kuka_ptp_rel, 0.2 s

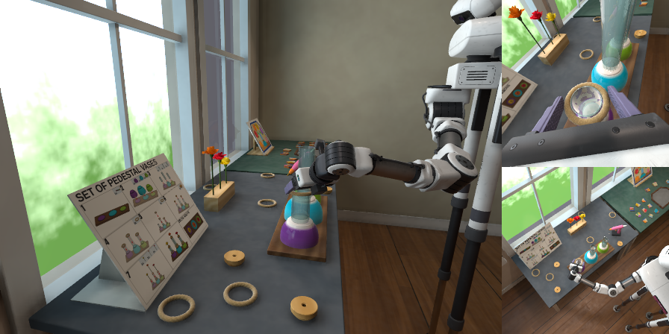R joints -95 67 62 67 -110 -94 -104, 627 452 965, 56 -58 -60, -72 -69 0, 80. Torso joints 678. Base. Camera 393 1273 1255, 43 -87 -26, -90 -44 0

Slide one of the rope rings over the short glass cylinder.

PTP_REL {A1 0.27, A2 -2.80, A3 -0.72, A4 -1.92, A5 -0.80, A6 0.20, A7 2.72}
GRIP(74.9)
